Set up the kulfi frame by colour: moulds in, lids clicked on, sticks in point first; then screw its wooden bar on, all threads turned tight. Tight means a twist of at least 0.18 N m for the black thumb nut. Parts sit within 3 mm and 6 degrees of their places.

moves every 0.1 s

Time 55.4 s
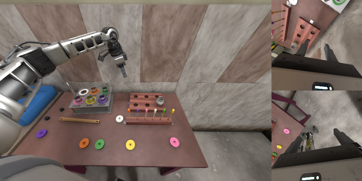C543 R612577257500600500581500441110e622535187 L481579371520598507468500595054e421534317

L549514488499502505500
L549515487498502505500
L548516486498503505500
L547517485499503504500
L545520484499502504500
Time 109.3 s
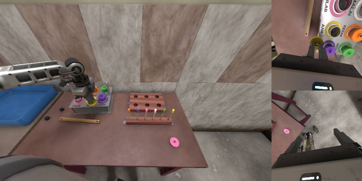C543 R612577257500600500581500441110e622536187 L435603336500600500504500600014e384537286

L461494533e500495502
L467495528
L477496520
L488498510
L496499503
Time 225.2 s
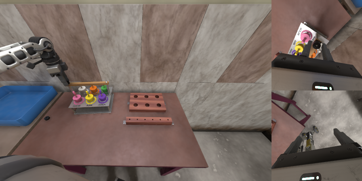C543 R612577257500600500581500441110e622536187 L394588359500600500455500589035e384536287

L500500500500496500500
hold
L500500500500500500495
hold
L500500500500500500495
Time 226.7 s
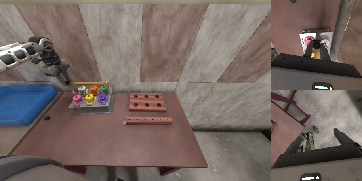C543 R612577257500600500581500441110e622536187 L394588359500600500529500596024e384535287

L500500500500550500500
L500500500500550500500
L500500499500547500500
L500500499500529500500
L500500500500511501500
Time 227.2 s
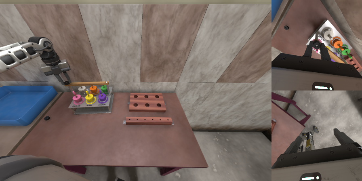C543 R612577257500600500581500441110e622536187 L394588359500600500584500554025e384535287

hold
hold
L500500499500509500490
L500500499500515500500
L500500499500511500500
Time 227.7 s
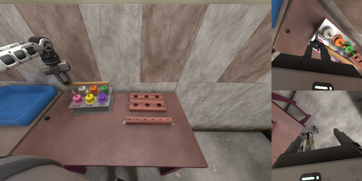C543 R612577257500600500581500441110e622536187 L394588359500600500590500543025e384535287

hold
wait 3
L500500500499502500514
hold
L500500500500502500500
hold
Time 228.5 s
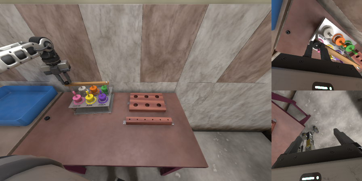C543 R612577257500600500581500441110e622536187 L394588359500600500592500540025e384535287

hold
hold
hold
hold
L500499500500488500500
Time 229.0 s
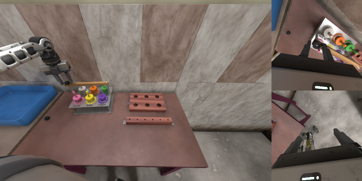C543 R612577257500600500581500441110e622536187 L394588359500600500592500539039e384535287

L500499500500466500500
L500493499500463500500
L500482499500481500500
L495476496500492500500
L488478491500490500500
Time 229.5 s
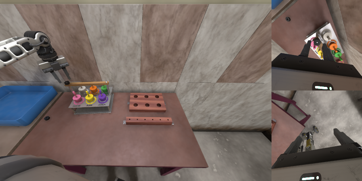C543 R612577257500600500581500441110e622536187 L393581358500600500567500574039e384534287

L482490486500486500500
L480505484500484500500
L480515484500483500500
L479518483500482500500
L479520483500482500503
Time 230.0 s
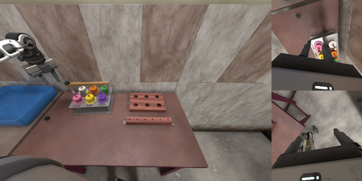C543 R612577257500600500581500441110e622536187 L382584349500600500541500591039e379533277

L479522483500482500500
L479525483500482499500
L479528483500483500500
L479530483500483500500
L479533483500482500500
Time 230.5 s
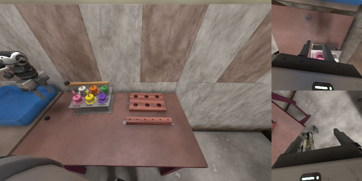C543 R612577257500600500581500441110e622536187 L371598340500600500508500600042e376532269

L479537483500482500500
L479539483500482500500
L479540483500482500500
L479540483500483500500
L482536486500485500500
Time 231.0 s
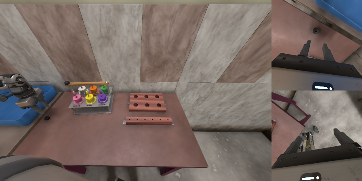C543 R612577257500600500581500441110e622536187 L360618331500600500477500597042e375533268

L486527489501488500500
L491517493501492500500
L496507496
hold
hold
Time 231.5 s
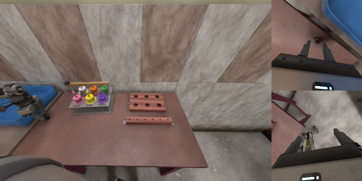C543 R612577257500600500581500441110e622536187 L355628326500600501461500592042e376534269

hold
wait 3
L499508501499500500500
L499516501
L500520501
L499517500
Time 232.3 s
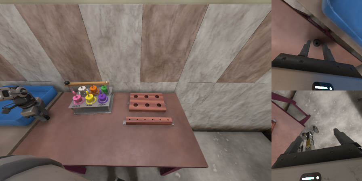C543 R612577257500600500581500441110e622536187 L354634327500600500462500592042e377537272

L500510500
L500503500
hold
L500500500500500500472
L500500500
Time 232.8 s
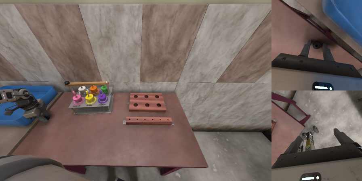C543 R612577257500600500581500441110e622536187 L354636327500600500462500592039e378539274

hold
hold
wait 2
L501489500
L503476501500499500500
L511467503500495500500
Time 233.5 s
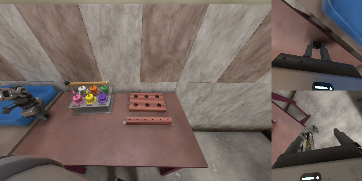C543 R612577257500600500581500441110e622536187 L355631327500600500461500592024e377536271

L522464505500490500500
L531470507500486500500
L536478508500483500500
L538482509500482500500
L538483509500482500500
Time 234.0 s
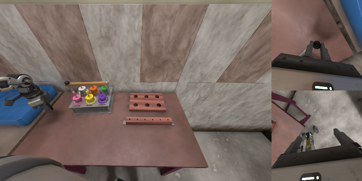C543 R612577257500600500581500441110e622536187 L372616331499600500438500578024e375531265

L538483509500482499500
L538483509499482499500
L538483509499483500500
L538483509500483500500
L537483508500482500500
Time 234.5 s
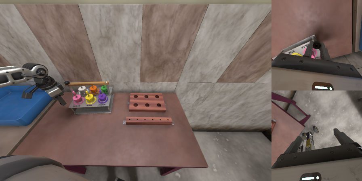C543 R612577257500600500581500441110e622536187 L393606336500600500416500554024e376532269

L538483508500482500500
L538483509500482500500
L538483509500482499500
L537483509500482499500
L537483509500482500500
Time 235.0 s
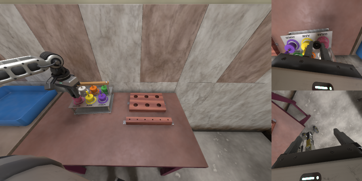C543 R612577257500600500581500441110e622536187 L414597341500600500402500522024e379536278

L538483509500482500500e512504524
L538483509500483500500e515501526
L537484511500483500500
L536486512500482500500
L536488515500482500500
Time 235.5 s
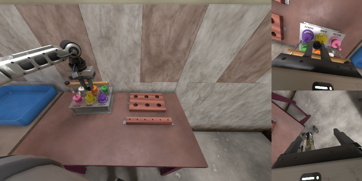C543 R612577257500600500581500441110e622536187 L435588347500600500401500488024e388538292

L535489517500482500500
L534490520500483499500
L532493522500484499500
L525496519500486500500
L517498514500490501500
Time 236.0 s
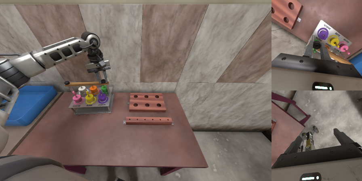C543 R612577257500600500581500441110e622536187 L452583357500600499409500458024e403539306

L509499508501495500500
L503499503
hold
L500500500500500500500
hold
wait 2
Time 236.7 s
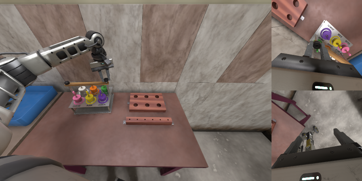C543 R612577257500600500581500441110e622536187 L455583360500600500411500454024e405539308

L497502503
L495505507
L496507507
L498507506
L499507503
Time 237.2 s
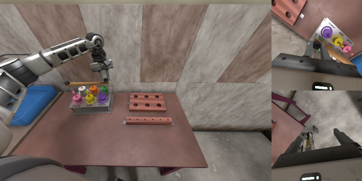C543 R612577257500600500581500441110e622536187 L453585362500600500411500454024e406540309

L499507501
L500509500
L500507500500503500500
L500506500500521500500
L500506500499541500500
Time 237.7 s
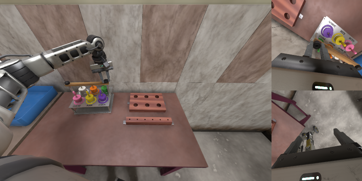C543 R612577257500600500581500441110e622536187 L453587363500600500406500467024e406541309

L500506500500549500500
L500506500500551500500
L500506500499552500500
L500506500500551500500
L500506500500551500500
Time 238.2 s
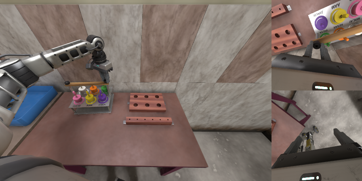C543 R612577257500600500581500441110e622536187 L453587363500600500413500549024e406540309

L500506500500552501500
L500506500500552501500
L500506500500551500500
L500506500500551500500
L500506500500551501500
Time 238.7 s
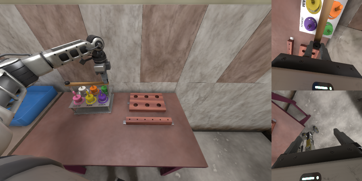C543 R612577257500600500581500441110e622536187 L453587363500600500501500600024e406540309

L500506500500551501500
L500506500500552500500e499496500
L500506500500552500500
L500506500500551500500
L500506500500551500500
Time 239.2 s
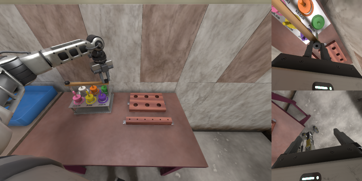C543 R612576257500600500581500441110e622536187 L453587363500600500583500556024e405538309

L500506500500551500500
L500506500500552500500
L500506500500552500500
L500506500500551500500
L500506500500548500500
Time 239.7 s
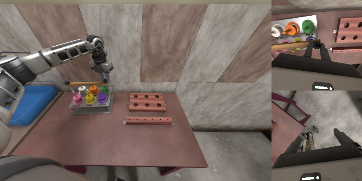C543 R612576257500600500581500441110e622536187 L453587363500600500593500463024e405538309

L500506500500530500500
hold
L501506500500502500500
hold
L500506500500501500511
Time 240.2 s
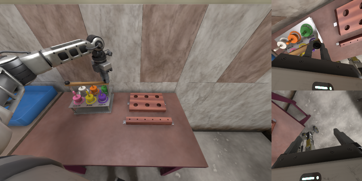C543 R612576257500600500581500441110e622536187 L453587363500600500580500440024e405538309

L500503500
L500500500500496500500
L501496501500478500500
L501497500500459500500
L500499500500450500500
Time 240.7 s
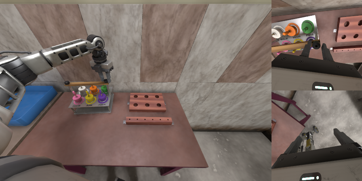C543 R612576257500600500581500441110e622536187 L453587363500600499595500469035e406538309

L499500500500449500500
L500500500500449500500
L500500500500448500500
L500501500500448500500e500499500
L500501500500449500500
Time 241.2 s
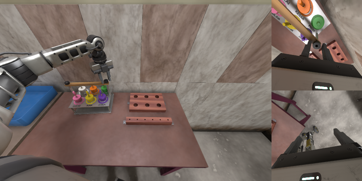C543 R612577257500600500581500441110e622536187 L453588363500600499572500569035e406539309

L500500500500449500500
L500500500500449500500
L500500500500449500500
L500500500500449500500
L500500500500448500500
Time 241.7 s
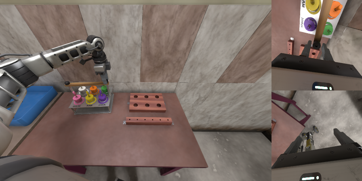C543 R612577257500600500581500441110e622536187 L453588363500600500483500598035e406540309

L500500500500448500500
L500500500500449500500e499497500
L500500500500449500500
L500500500500449500500
L500500500500449500500
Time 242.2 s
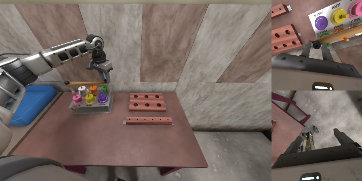C543 R612576257500600500581500441110e622536187 L453587363500600500413500549035e405539309

L500500500500448500500
L500500500500448500500
L500500500500449500500
L500500500499449500500
L500501500499449500500
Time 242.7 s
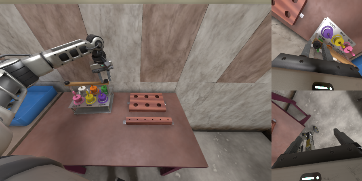C543 R612576257500600500581500441110e622536187 L453587363500600500416500446035e406540309

L500501500500449500500
L500500500500448500500
L500499500500448500500
L500500500500449500500
L500500500500449500500
